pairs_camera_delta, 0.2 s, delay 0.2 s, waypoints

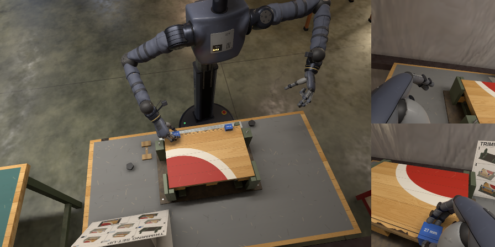R -56 59 1292, 62 32 72, 15 85 -51, 27, tips 15 25 124, 24 67 125, 6 67 125, -11 43 56, -22 41 51. L 539 -137 1158, -65 59 47, -37 -79 48, 96, tips 15 11 123, 24 -103 125, 6 -105 125, -10 -40 66, -21 -39 60. Base. Camera 1339, -5 -51 -86

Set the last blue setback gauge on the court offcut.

R: position x=+0 y=+1 z=+0 rotation rx=+0.1 ry=+0.0 rz=+0.5 grip=+8 thumb thumb_x=+0 thumb_y=-5 thumb_z=+0 index index_x=+0 index_y=+5 index_z=-1 middle middle_x=+0 middle_y=+5 middle_z=+0 ring ring_x=+0 ring_y=+0 ring_z=+0 little little_x=+0 little_y=+0 little_z=+0 | L: position x=-79 y=+29 z=+10 rotation rx=+1.9 ry=+6.3 rz=-0.8 grip=-28 thumb thumb_x=+0 thumb_y=-16 thumb_z=+1 index index_x=+0 index_y=+17 index_z=+1 middle middle_x=+0 middle_y=+14 middle_z=+0 ring ring_x=+0 ring_y=+0 ring_z=+0 little little_x=+0 little_y=+0 little_z=+0 | base forward=+1 left=+0 turn_left=+0.0
